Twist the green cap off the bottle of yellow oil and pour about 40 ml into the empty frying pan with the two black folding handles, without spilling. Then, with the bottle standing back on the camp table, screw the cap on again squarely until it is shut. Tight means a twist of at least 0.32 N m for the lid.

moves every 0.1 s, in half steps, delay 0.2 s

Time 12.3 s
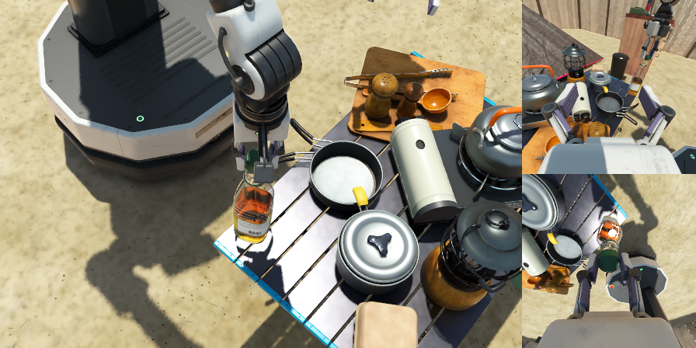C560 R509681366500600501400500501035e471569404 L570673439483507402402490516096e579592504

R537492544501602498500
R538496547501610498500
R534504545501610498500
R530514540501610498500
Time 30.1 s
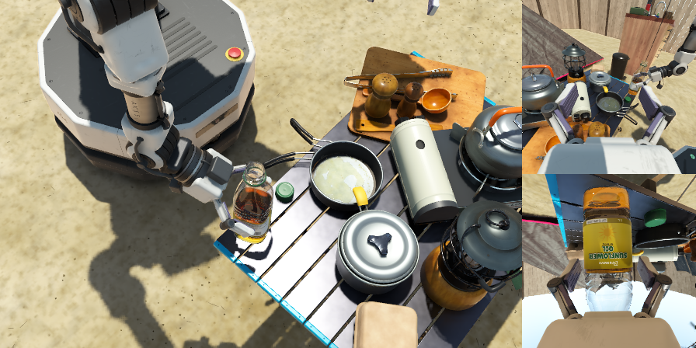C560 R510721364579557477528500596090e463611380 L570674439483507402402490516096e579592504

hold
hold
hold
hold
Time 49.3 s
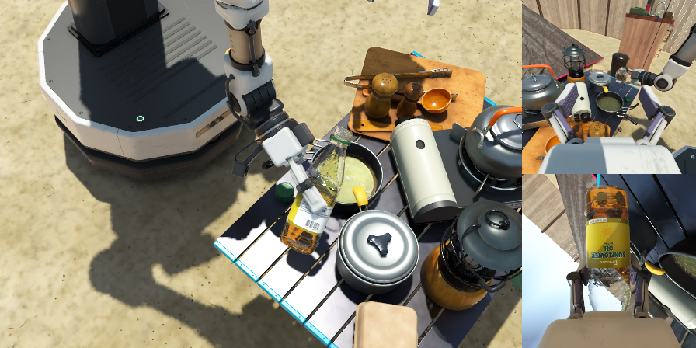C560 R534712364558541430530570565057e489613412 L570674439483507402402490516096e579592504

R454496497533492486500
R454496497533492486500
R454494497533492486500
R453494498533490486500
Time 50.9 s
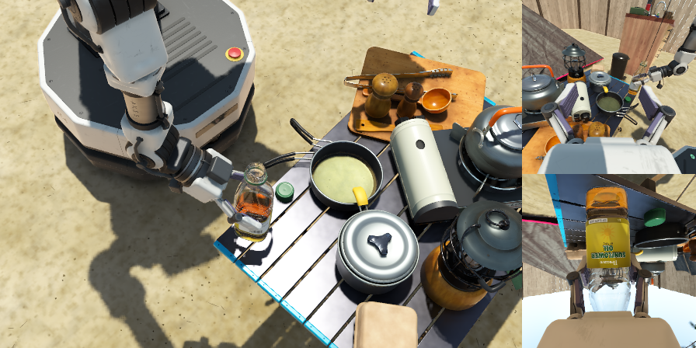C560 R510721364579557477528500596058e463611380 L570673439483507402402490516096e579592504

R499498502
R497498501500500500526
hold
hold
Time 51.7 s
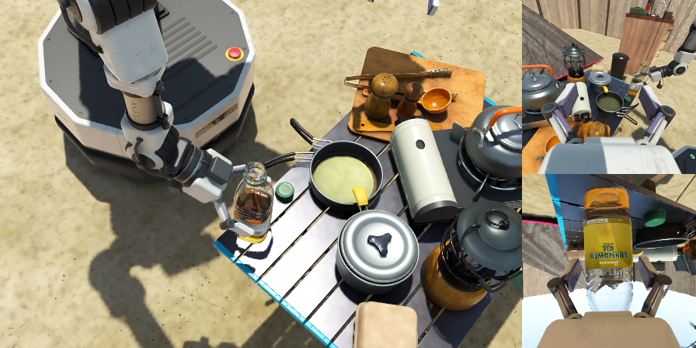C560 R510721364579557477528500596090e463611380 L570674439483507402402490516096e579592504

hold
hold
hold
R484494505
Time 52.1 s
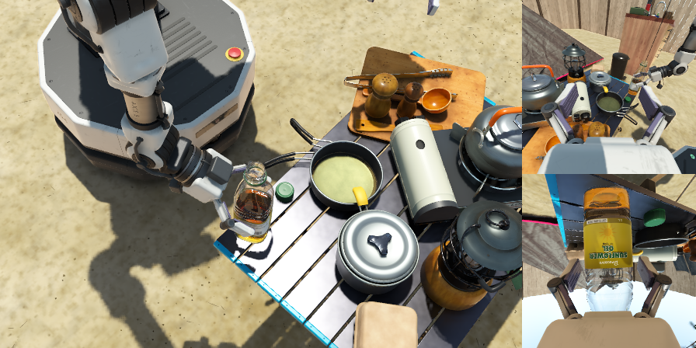C560 R510721364579557477528500596090e463611380 L570674439483507402402490516096e579592504

R465488510
R442480518
R429476524501498503494
R434480539508500514500
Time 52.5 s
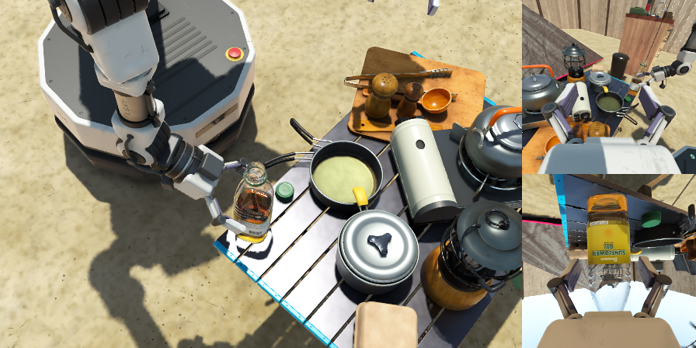C560 R503719366579558477528500596090e459609377 L570674439483507402402490516096e579592504

R453488551518504529486
R488498558520506541500
R518508558520506550491
R532510557513506554500
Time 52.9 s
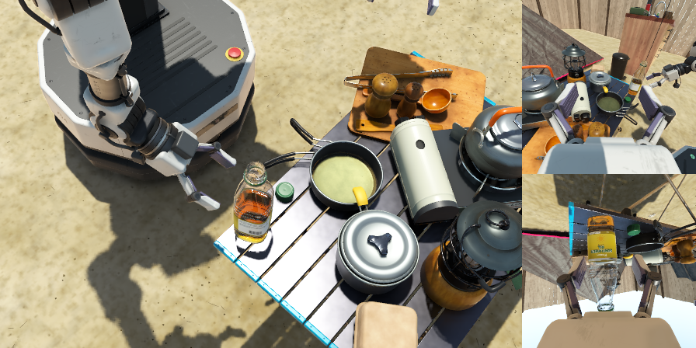C560 R493716376566573482530495595075e459598378 L569673439483507402402490516096e579592504

R533510555507508552494
R533510546502514549500
R538512535501522542500
R544516516503530527500
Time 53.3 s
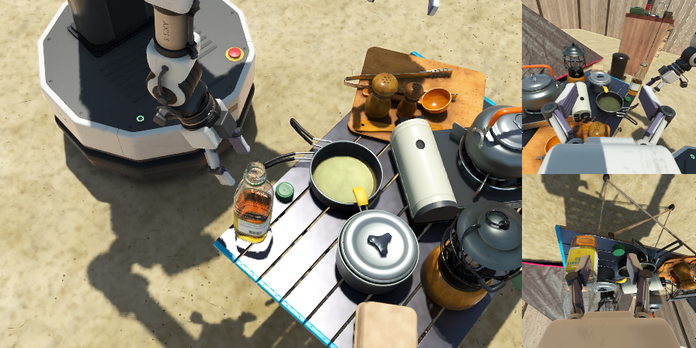C560 R500719387533593484538502592060e481590403 L570674439483507402402490516096e579592504

R549520498505538516500
R555524485512546516500
R555524480519550520500
R551520478522548515500
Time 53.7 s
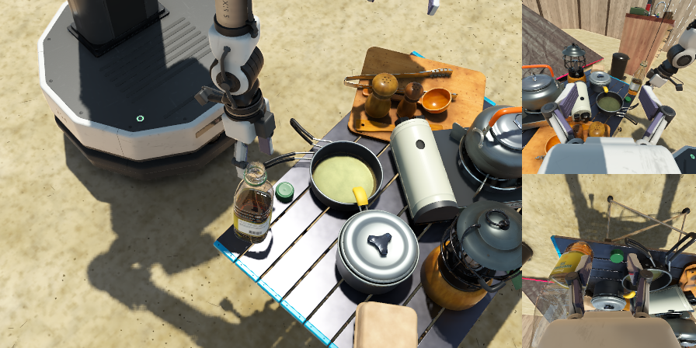C560 R511723387511598483562506578060e488595414 L570674439483507402402490516096e579592504

R543516481521544507500
R533512486517534503500
R521510491513522501500
R510504494507510499500
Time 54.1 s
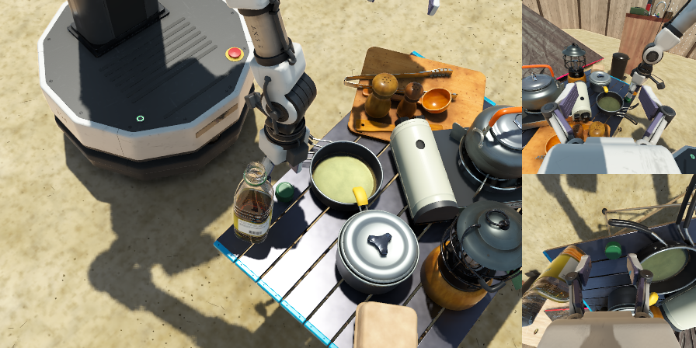C560 R522728384500600497583502555060e487606409 L570674439483507402402490516096e579592504

hold
hold
hold
R497504501498500499497
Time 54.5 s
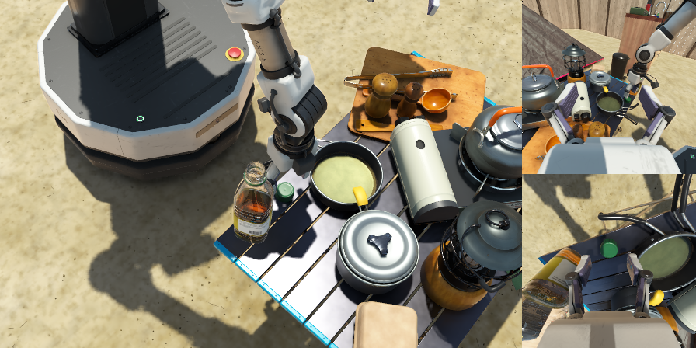C560 R523728383500600500586500552060e487608407 L570674439483507402402490516096e579592504

R497514501
R499524502500500500496
R500532500500500500496
R498534499
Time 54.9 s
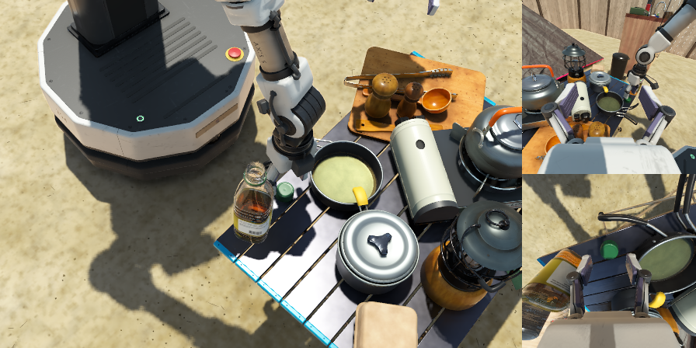C560 R523731383500600500586501552055e487611407 L570674439483507402402490516096e579592504

R497532501
R499526502
R499518502
R498508499
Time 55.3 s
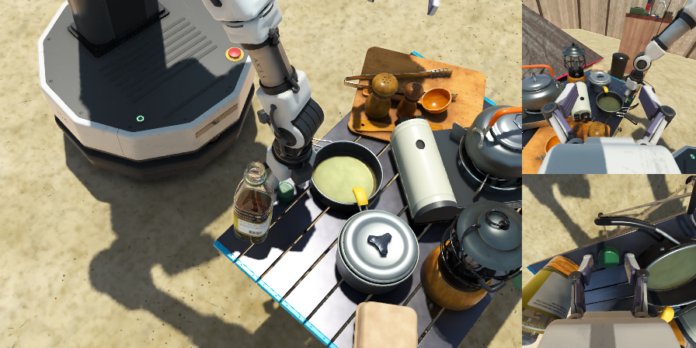C560 R523739383499600500586501552053e486618406 L570674439483507402402490516096e579592504

hold
hold
R499498502501500498460
R499498502501500498460
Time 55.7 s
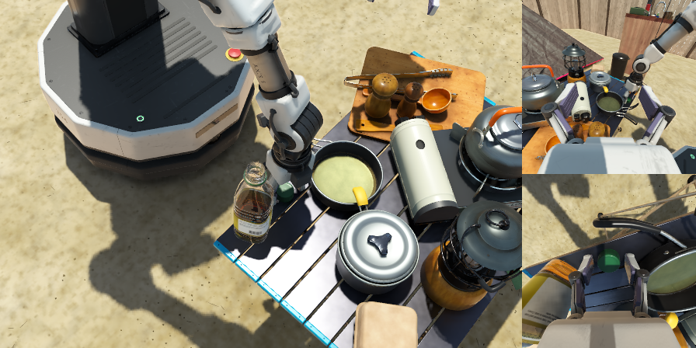C560 R523740383499600499586501552053e486620406 L570674439483507402402490516096e579592504

R497498501500500500460
R498498499500500500462
hold
hold
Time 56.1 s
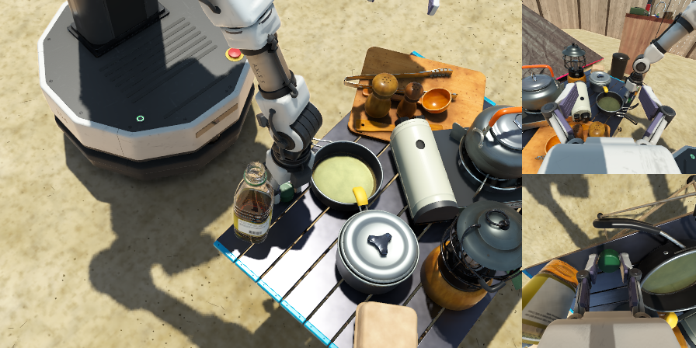C560 R523740383500600500586500552036e486620406 L570674439483507402402490516096e579592504

hold
hold
hold
R497478501
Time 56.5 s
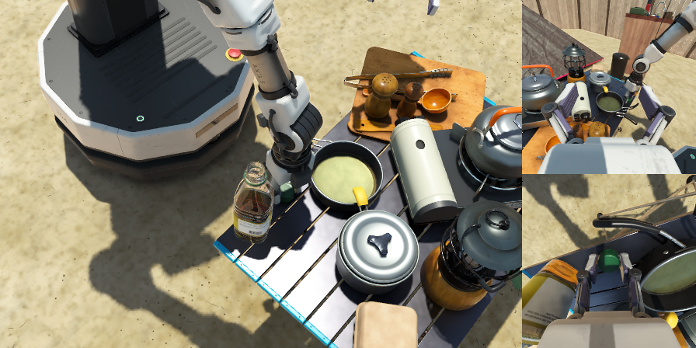C560 R523740383500600500586500552035e486620406 L570674439483507402402490516096e579592504

R497454501
R500422500500498500500
R499400502500488500500
R499390502502454501500
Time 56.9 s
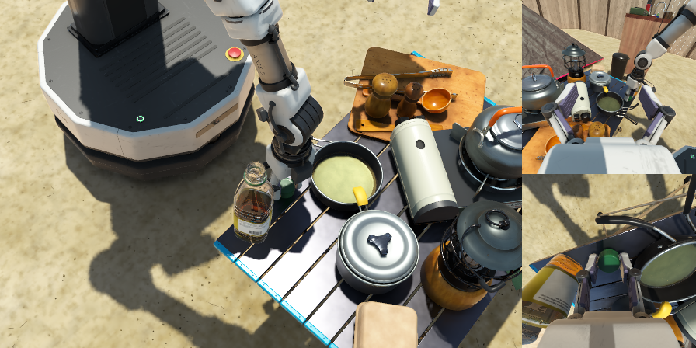C560 R523731383500600499585500552035e487610407 L570674439483507402402490516096e579592504

R497388501502420501500
R498390499501400503500
R497396501501394503500
R499398502502390501500
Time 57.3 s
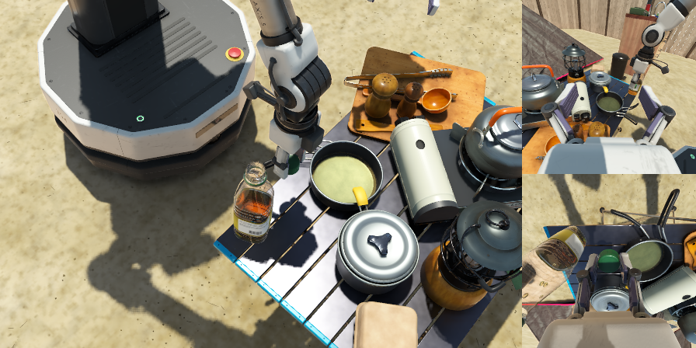C560 R523707383501600499550500587035e486589412 L570674439483507402402490516096e579592504

R498400499502390501500
R492408493500390500500
R484422488500390500500
R473446478502390501500
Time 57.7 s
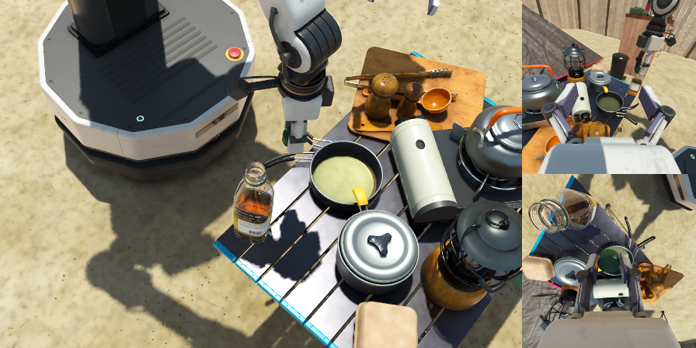C560 R523687382501600499471501596035e482573417 L570674439483507402402490516096e579592504

R463466468501392503500
R452486459500392500500
R446498453498392499500
R450506454498402499500
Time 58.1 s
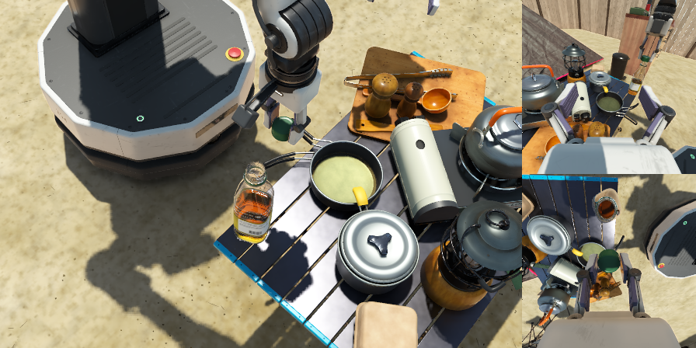C560 R515678376500600501411500545035e475566413 L570674439483507402402490516096e579592504

R457510458499420502500
R478518467499452502500
R493524475497480501500
R500518488
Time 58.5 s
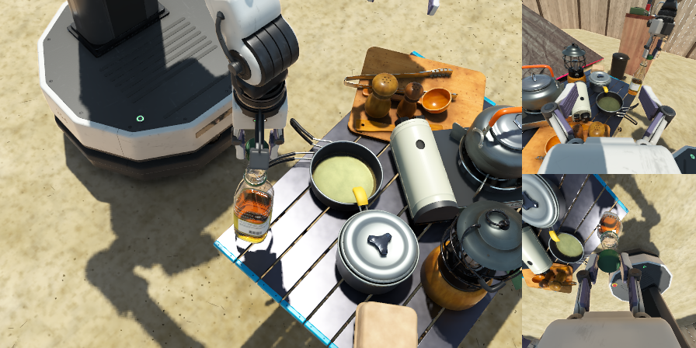C560 R507681367500600501401500489035e470567404 L570673439483507402402490516096e579592504

hold
R497498501500500500500
hold
hold
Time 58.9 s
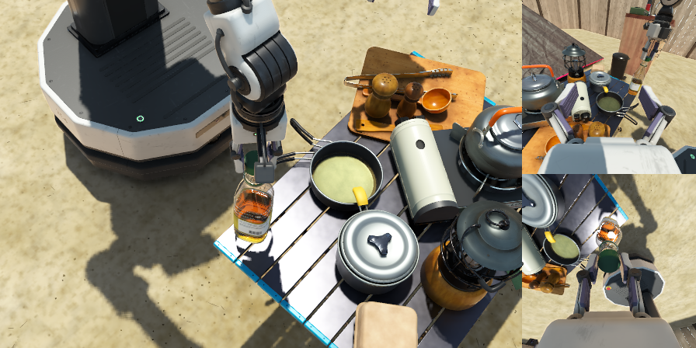C560 R507683365500600500401500487035e470569402 L570673439483507402402490516096e579592504

hold
R500500500
R502504497
R500508496
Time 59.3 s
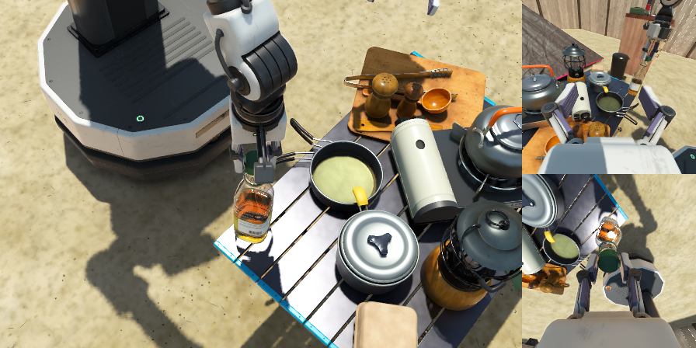C560 R507683365500600500401500487035e470570402 L570674439483507402402490516096e579592504

R498510499
R498508499
R497508501
R497510501
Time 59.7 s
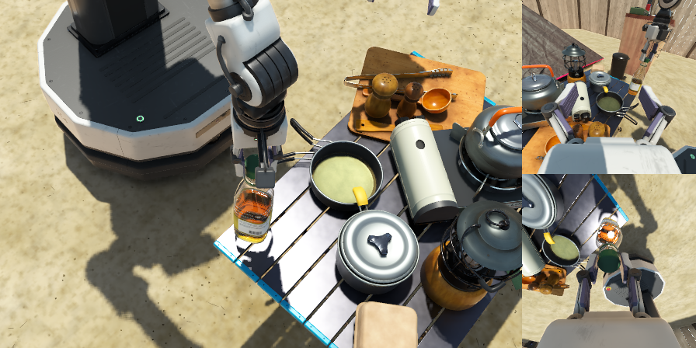C560 R508685365500600500401500487035e470571401 L570674439483507402402490516096e579592504

R499510502
R500510500
R498510499
R497510501
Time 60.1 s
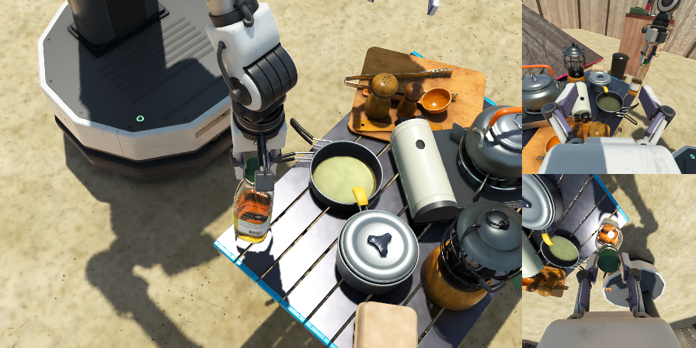C560 R508688365500600500401500487035e471573400 L570674439483507402402490516096e579592504

R497498501
hold
hold
hold
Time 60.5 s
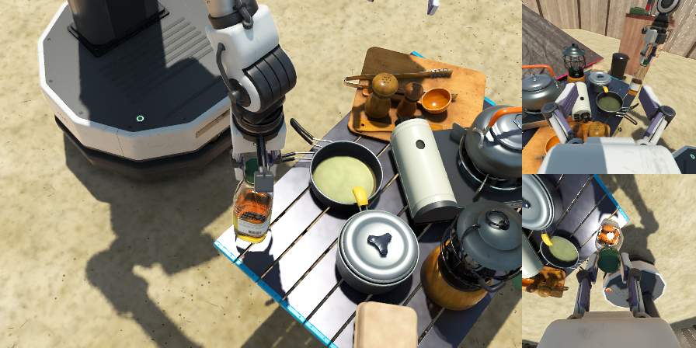C560 R508688365500600500401500487035e471573400 L570674439483507402402490516096e579592504

hold
hold
R499500502500506500500
R499504502500526500500
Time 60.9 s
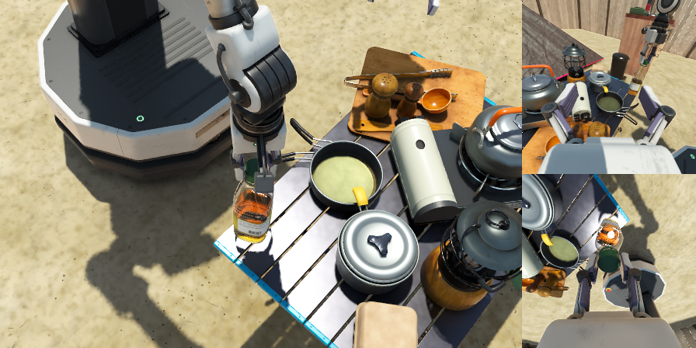C560 R508688365500600500401500487035e471573400 L570674439483507402402490516096e579592504

R498508499500552500500
R498510499500582500500
R497510501500602500500
R497510501500610500500
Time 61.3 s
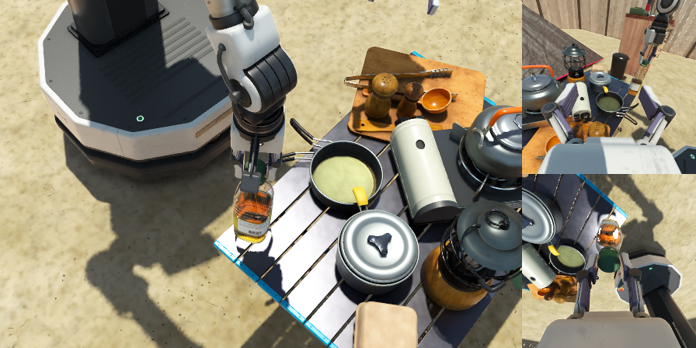C560 R508688365500600500403500524035e471574400 L570673440483507402402490516096e579592504

R497510501500614500500
R497510501500612500500
R497510501500612500500
R497508501500610500500
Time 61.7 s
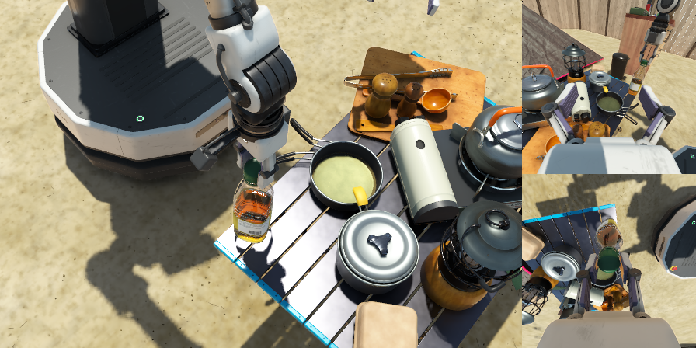C560 R508688365500600500451500587035e471574400 L570674439483507402402490516096e579592504

R497508501500612500500
R497508501500612500500
R497508501500614500500
R497508501500614500500
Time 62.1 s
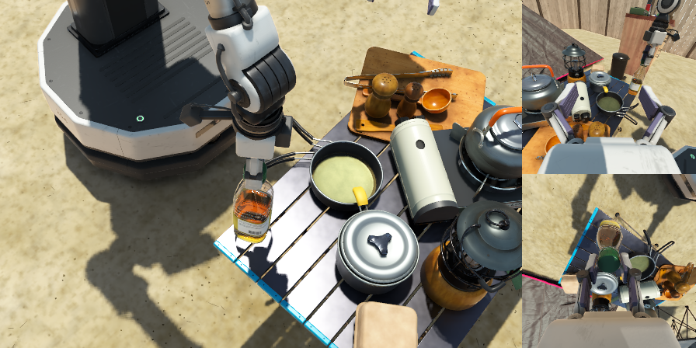C560 R508689365500600500531500595035e471574400 L570674439483507402402490516096e579592504

R497508501502612501500
R497510501502610501500
R497510501500612500500
R496508502500612500500
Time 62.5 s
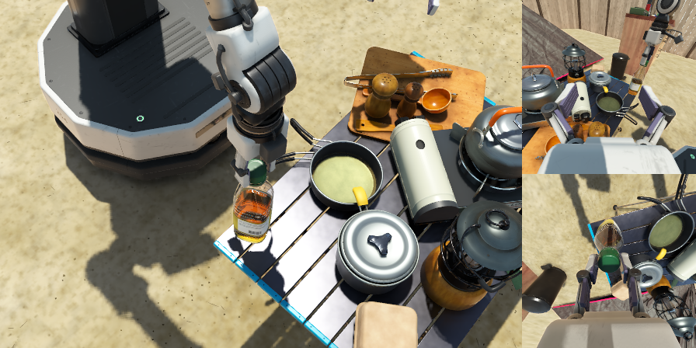C560 R508689364500600500591500541035e471574400 L570673439483507402402490516096e579592504

R497508501500612500500
R497510501500614500500
R497510501500612500500
R496510502502612501500
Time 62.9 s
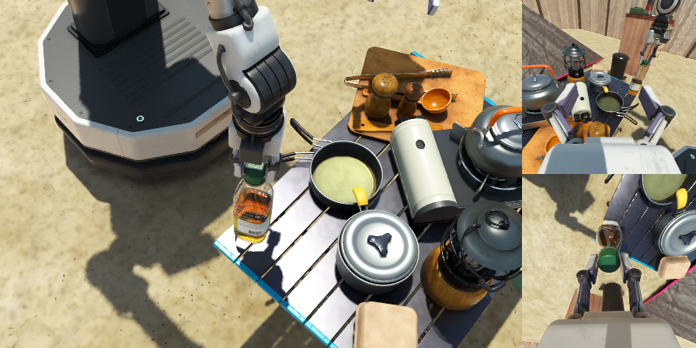C560 R507689365500600500592500460035e471574400 L570673439483507402402490516096e579592504

R497508501502598501500
R497508501500558500500
hold
R496508502500504500500
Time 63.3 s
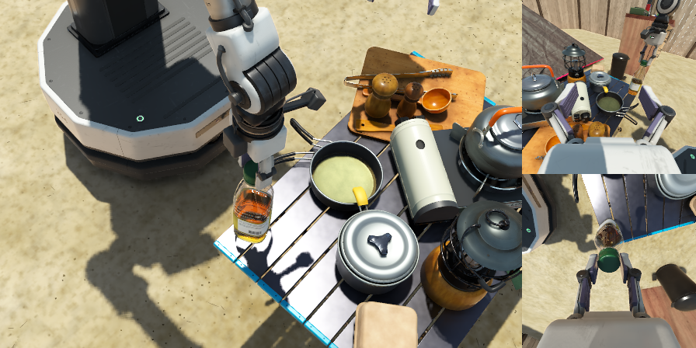C560 R507689364500600500549500413035e471574400 L570674439483507402402490516096e579592504

hold
hold
R497510501502502501500
R497514501502510501500
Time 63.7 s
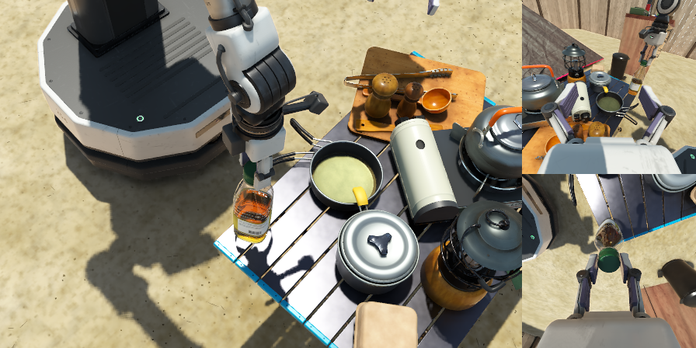C560 R507689365500600500547500412035e471574400 L570673439483507402402490516096e579592504

R497520501500520500500
R496526502500526500500
R496532502502532501500
R497534501502536501500
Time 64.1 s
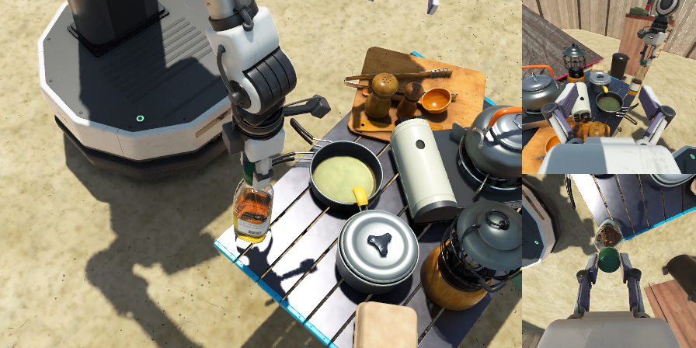C560 R507689365500600500536500407035e471574400 L569673440483507402402490516096e579592504

R496536502502538501500
R495536502502538501500
R494538503502534501500
R494538503502528501500
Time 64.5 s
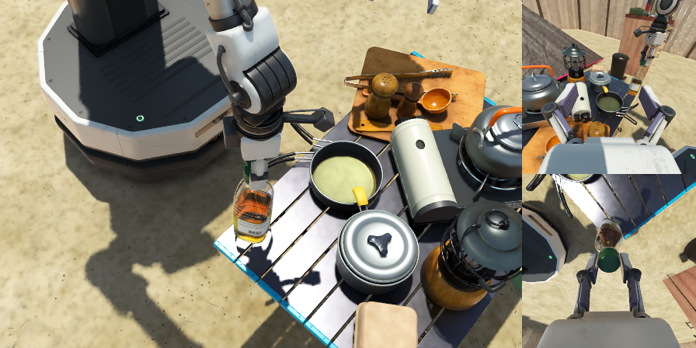C560 R507689365500600500510500401035e471575399 L569673440483507402402490516096e579592504

R494536503502524501500
R492538502502520501500
R492538502502514501500
hold
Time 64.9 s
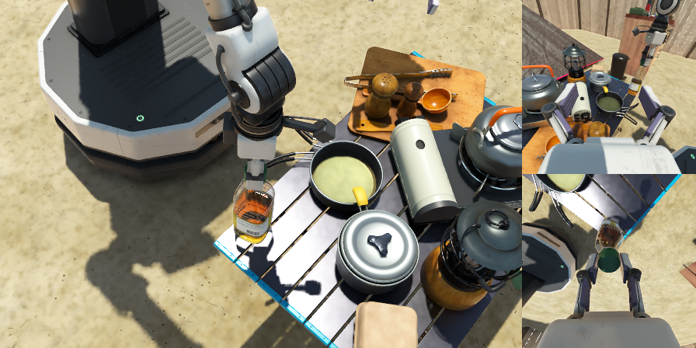C560 R508689364500600500493500400035e471575399 L570673440483507402402490516096e579592504

hold
R491528504502504504500
R491520504
R493512505
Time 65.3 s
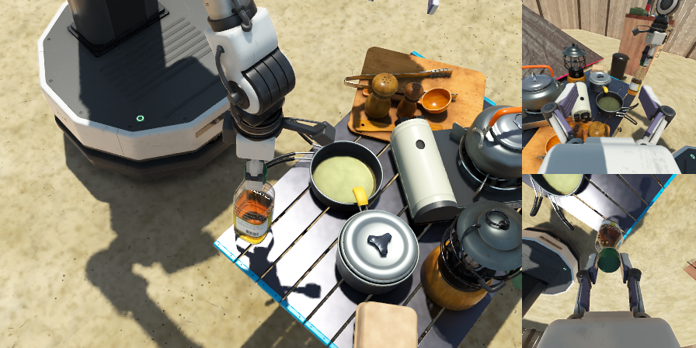C560 R508689364500600500490500400035e471575399 L570673440483507402402490516096e579592504

R493504505502500501535
R493502505
hold
R496496502
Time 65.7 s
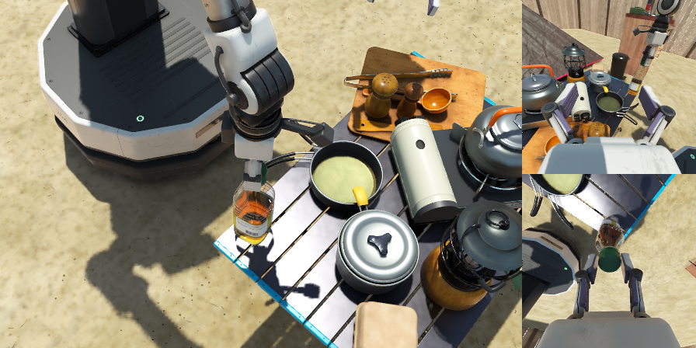C560 R507690365500600501490501401058e471574400 L570674439483507402402490516096e579592504

R496496502501500503505
R496486502
R495472504500496500514
R492450507498492499500
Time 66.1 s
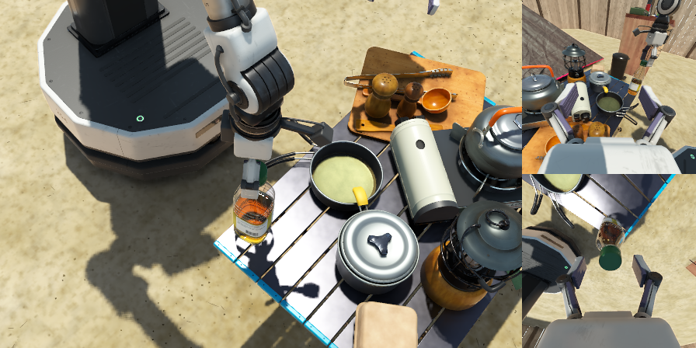C560 R507688365499600501490501401076e471573400 L570673439483507402402490516096e579591504

R485434510500488500510
R471430523500472500500
R457438535500456500500
R451454541502450501500
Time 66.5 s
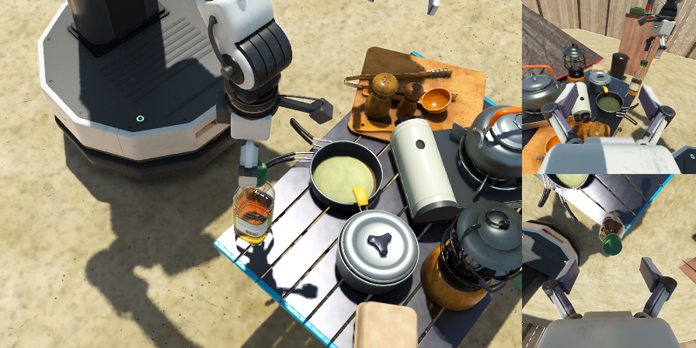C560 R503676368500600500502500400096e467562405 L570673439483507402402490516096e579592504

R452466540502452501500
R462478531502462501500
R474486522502474501500
R486492513502486501500
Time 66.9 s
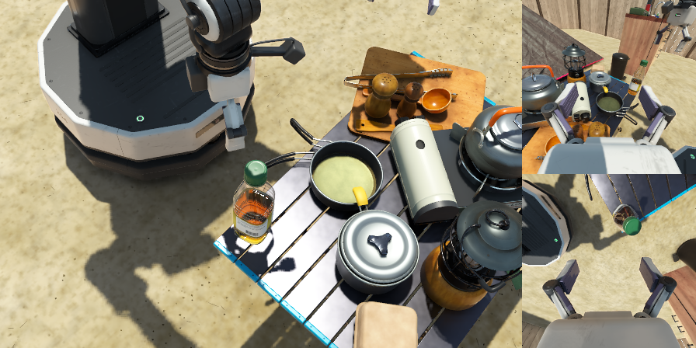C560 R494668376500600500535500406096e462551412 L570673439483507402402490516096e579592504

hold
hold
R498500499500500500500
hold
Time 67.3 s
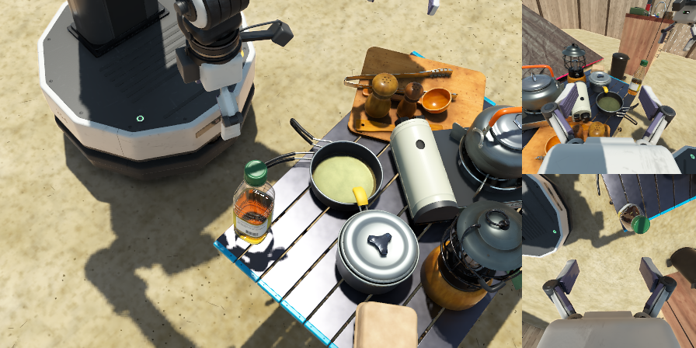C560 R493667377499600500541501409096e461550413 L570673439483507402402490516096e579592504

hold
hold
hold
hold
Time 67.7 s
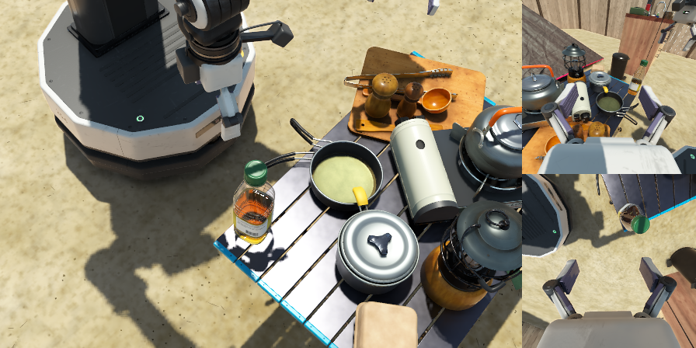C560 R493667377499600500541501409096e461550413 L570673439483507402402490516096e579592504

hold
hold
hold
hold
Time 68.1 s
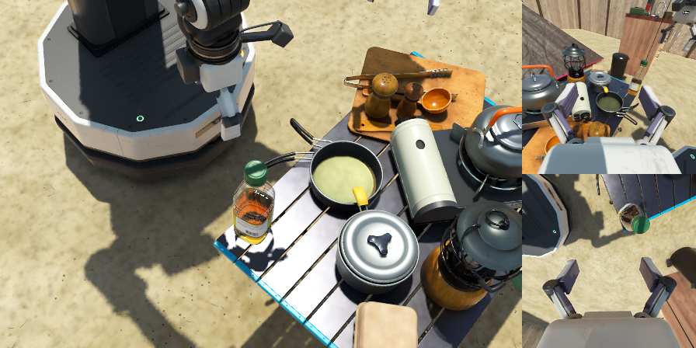C560 R493667377499600500541501409096e461550413 L570673439483507402402490516096e579592504

hold
hold
hold
hold
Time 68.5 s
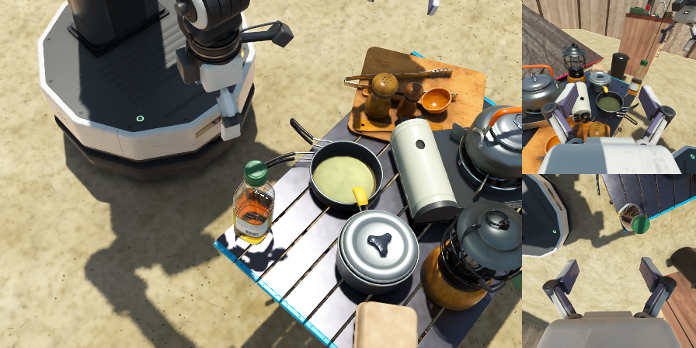C560 R493667377499600500541501409096e461550413 L570673439483507402402490516096e579592504

done
